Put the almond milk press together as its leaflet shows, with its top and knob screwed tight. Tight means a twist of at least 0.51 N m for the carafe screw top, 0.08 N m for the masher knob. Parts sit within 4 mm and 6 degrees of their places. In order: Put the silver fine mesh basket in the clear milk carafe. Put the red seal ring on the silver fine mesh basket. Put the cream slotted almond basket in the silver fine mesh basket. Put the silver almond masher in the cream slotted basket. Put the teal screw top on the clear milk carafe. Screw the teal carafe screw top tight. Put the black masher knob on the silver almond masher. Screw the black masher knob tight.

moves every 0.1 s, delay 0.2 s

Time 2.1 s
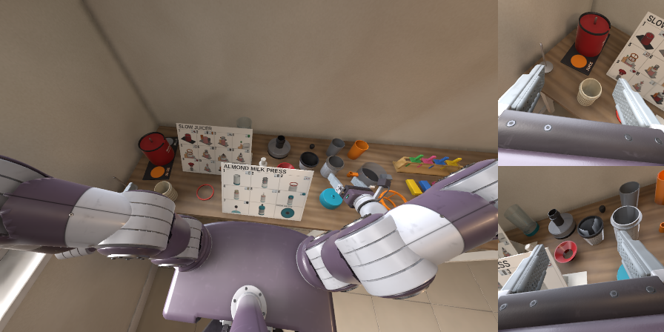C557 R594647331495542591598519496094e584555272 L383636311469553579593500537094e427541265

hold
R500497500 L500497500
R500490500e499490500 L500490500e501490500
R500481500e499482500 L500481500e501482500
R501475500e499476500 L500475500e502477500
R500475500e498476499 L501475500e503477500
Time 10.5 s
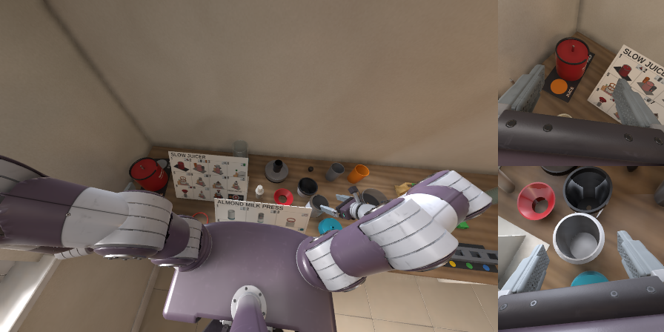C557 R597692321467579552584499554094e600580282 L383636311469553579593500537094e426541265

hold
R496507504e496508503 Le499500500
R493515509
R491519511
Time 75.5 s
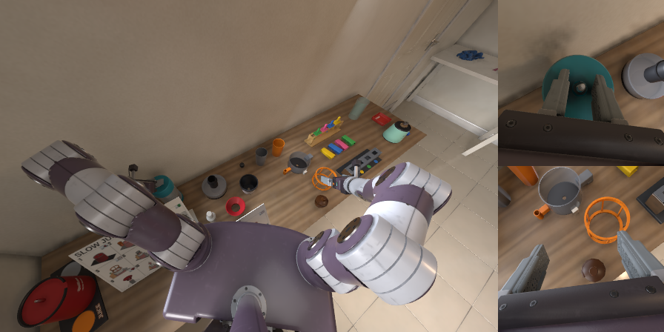C557 R602677347495577564600500508094e578575283 L388683345506576564600499491033e404573296

L502496498487511502500
L502499498486511503500
L501501497486511503500
L501501497486511504500
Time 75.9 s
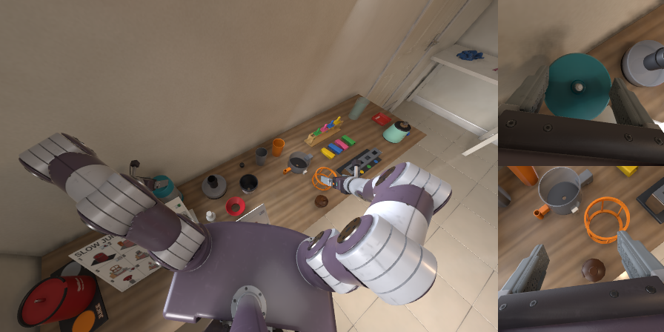C557 R602677347495577564600500508094e578575283 L389682344510584554598500481083e405570298

L501501497486511505500
L501501497487511505500
L500500497487510505500
L500501497487510506500
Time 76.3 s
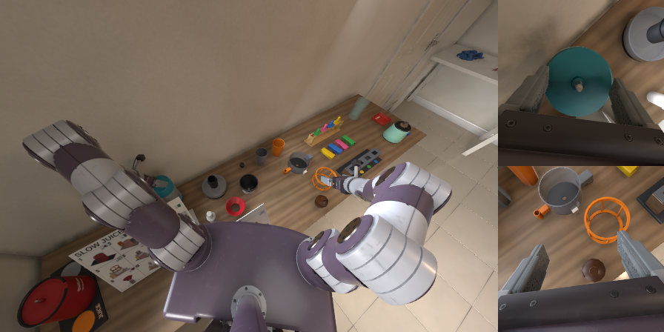C557 R602677347495577564600500508094e578575283 L389683343512593534594500465083e406567304

L500501497487511507500
L500501497488511507500
L499501497488511507500
L498500497489510507500
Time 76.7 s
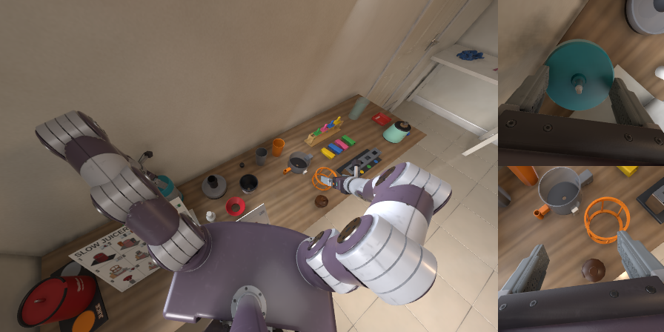C557 R602677347495577564600500508094e578575283 L389684343508599515587500451083e409566310

L499499497493506505500
L500499498
hold
hold
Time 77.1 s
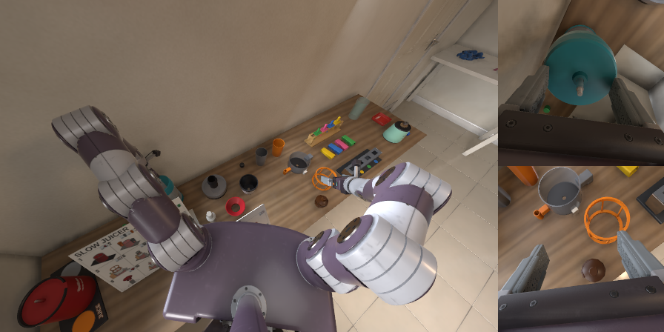C557 R602677347495577564600500508094e578575283 L388684342500600500580500440083e412567315

hold
hold
L501499499
hold
hold
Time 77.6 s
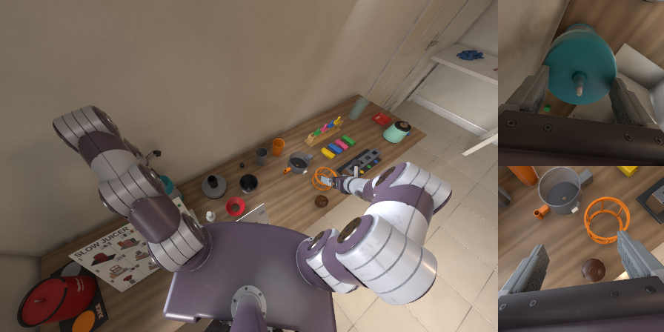C557 R602677347495577564600500508094e578575283 L388684342500600500580500440083e412567315

hold
L500504500500501500500
L500509500500502500500
L500510500500502500500
L500510499500505500500
L500510499500519500500
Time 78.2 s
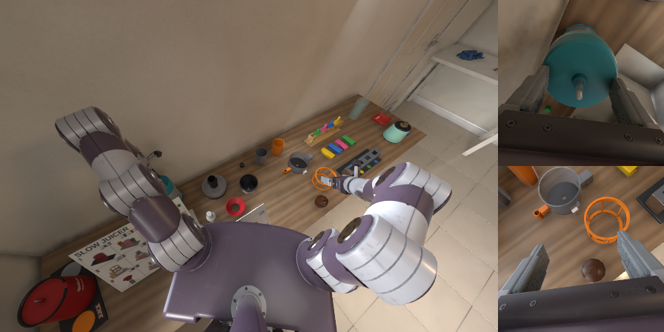C557 R602677347495577564600500508094e578575283 L388686342500600499579500439083e411568316

L500510499500535500500
L500511500500548500500
L500511500500557500500
L500511500500561500500
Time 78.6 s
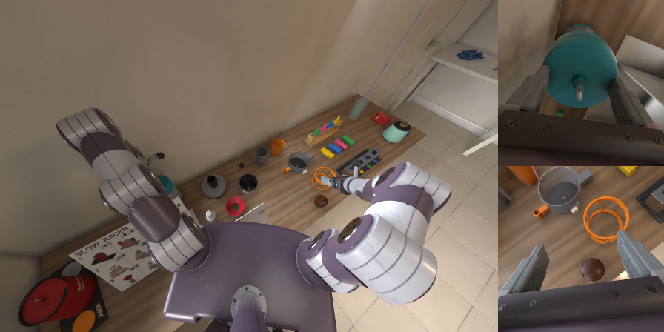C557 R601677347495577564600500508094e577575284 L387686343500600500561500421083e410569317

L500511500500561500500
L501511500500561499500
L501511500500561499500
L501511500500561500500
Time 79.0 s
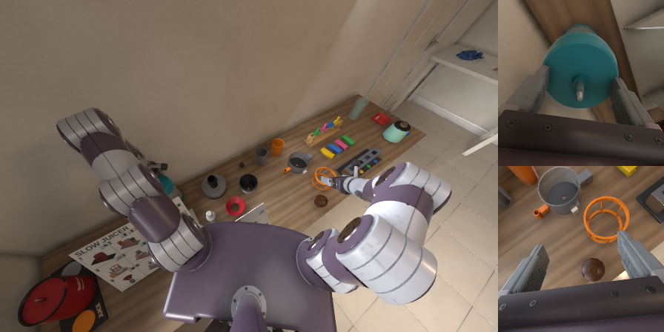C557 R601677347495577564600500508094e577575284 L387686343500600500481500402083e410569317

L501511500499561500500
L501511500499561499500
L502511499499561500500
L502511499499561500500
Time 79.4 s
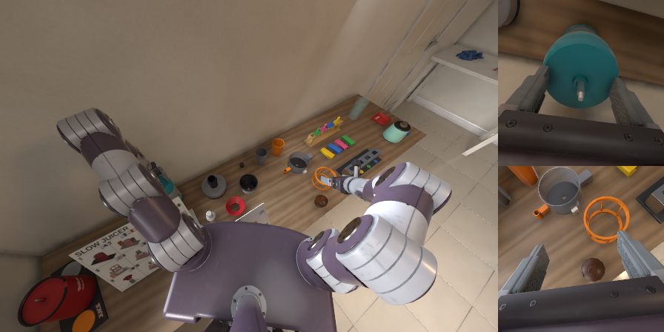C557 R601677347495577564600500508094e577575284 L387686343500600500412500452083e411569317

L501511499499561500500
L501511498499561500500
L502511498499561500500
L502511498499561500500
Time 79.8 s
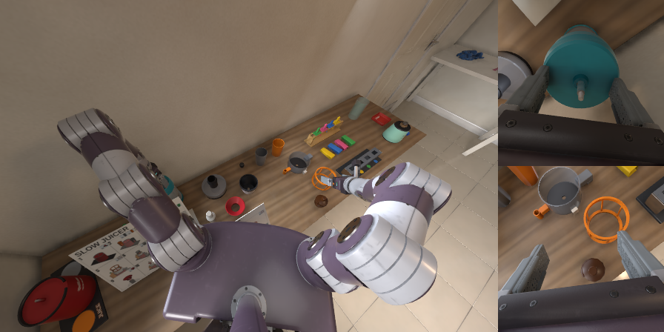C557 R601677347495577564600500508094e577575284 L387686343500600500407500536083e411569316

L502511498499560500500
L502511498500554500500
L502511498500545500500
L501511498499527500500
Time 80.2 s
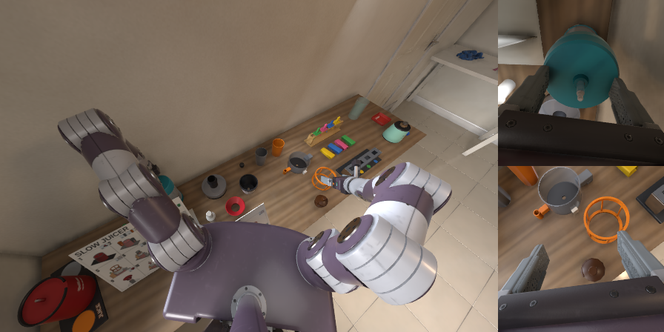C557 R601677347495577564600500508094e577575284 L387686343500600500468500595083e411569317

hold
hold
hold
L501506498
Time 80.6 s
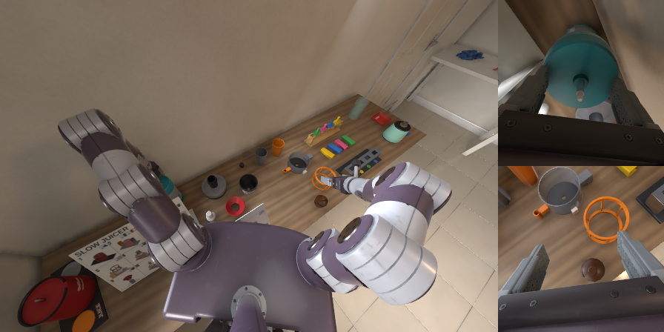C557 R601677347495577564600500508094e577575284 L387686343500600500510500600083e410570317

L502501498500497500500
L501501498500483500500
L501501498500466500500
L501500498500451500500
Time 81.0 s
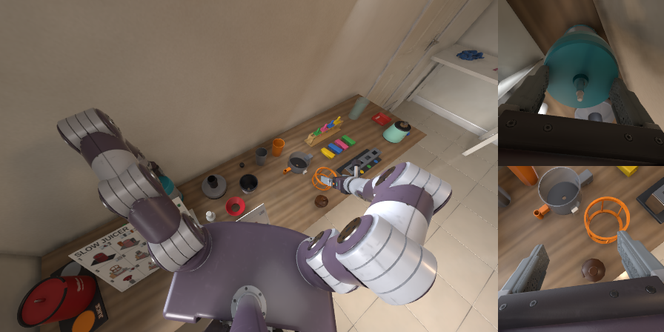C557 R602677347495577564600500508094e578575283 L388686342500600500506500600083e412569315

L501501499500443500500
L500501499500440500500
L500501499500439500500
L500501499500439500500
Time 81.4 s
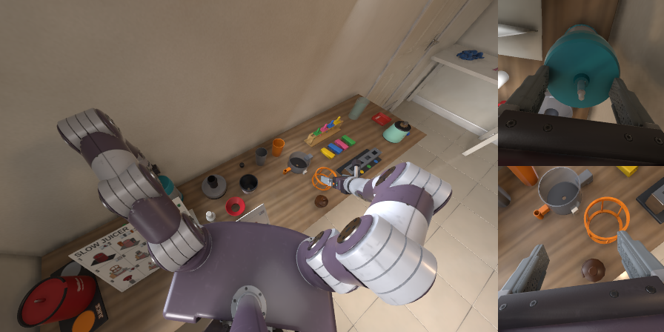C557 R602677347495577564600500508094e578575283 L388686342500600500439500579083e411569316

L500501499499439500500
L500501499499439500500
L500501499500439500500
L500501499500439500500
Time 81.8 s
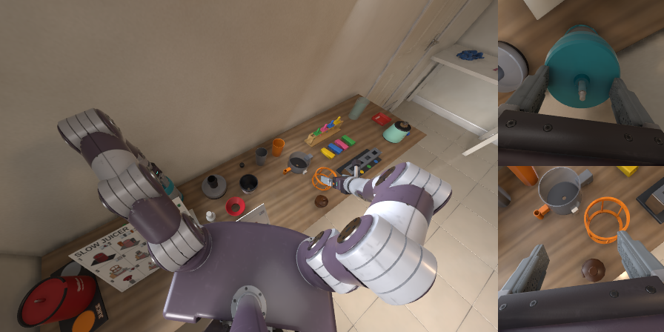C557 R602677347495577564600500508094e578575283 L388686342500600499400500502083e412569315

L500501499500439500500
L500501499500439500500
L500501499500439500500
L499501499500439500500
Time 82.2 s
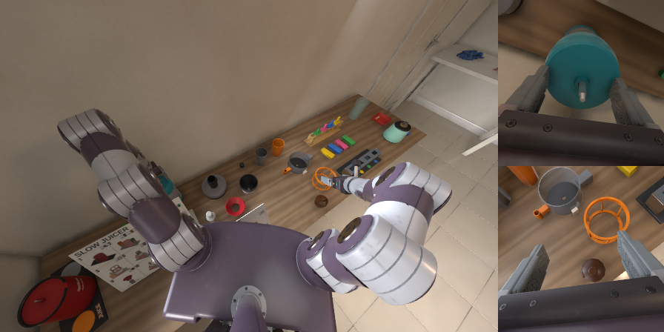C557 R602677347495577564600500508094e577575283 L388686342500600500435500424083e411569315

L499502498500439500500
L500502498500439500500
L500502498500440500500
L500502499500447500500
